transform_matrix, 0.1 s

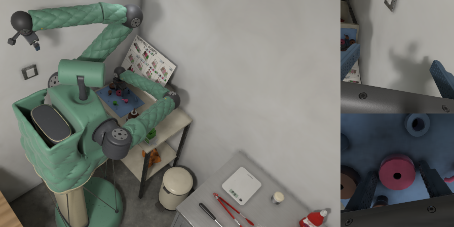R 563 361 23, 0 0 -100, 0 -100 0, 66. L 8 365 748, 23 51 -83, -12 86 50, 110. Base. Camera -418 -879 1713, 52 38 -76, 72 -68 15
right matrix: 1.000 -0.004 -0.002 0.563 -0.004 -1.000 -0.002 0.361 -0.002 0.002 -1.000 0.023; gripper: 0.066
left matrix: -0.965 -0.120 0.231 0.008 0.016 0.860 0.511 0.365 -0.260 0.496 -0.828 0.748; gripper: 0.110
base: 0.000 0.000 0.000

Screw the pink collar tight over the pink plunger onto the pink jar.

right matrix: 1.000 -0.005 -0.001 0.562 -0.005 -1.000 -0.001 0.361 -0.001 0.001 -1.000 0.021; gripper: 0.046
left matrix: -0.965 -0.120 0.232 0.008 0.016 0.859 0.511 0.365 -0.260 0.497 -0.828 0.748
